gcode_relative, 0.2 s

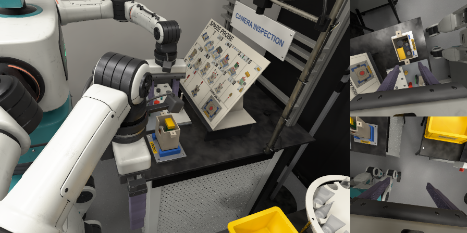R 230 -349 224, 0 0 -100, 0 -100 0, 128. L 424 5 146, 1 0 -100, -99 14 -1, 66. Base. Camera 179 -633 653, 33 70 -63, 93 -35 9

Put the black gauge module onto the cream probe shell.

T2 G91 G1 X-0.6 Y35.9 Z-20.9 A0.1 B0.0 C-5.5 S26.2
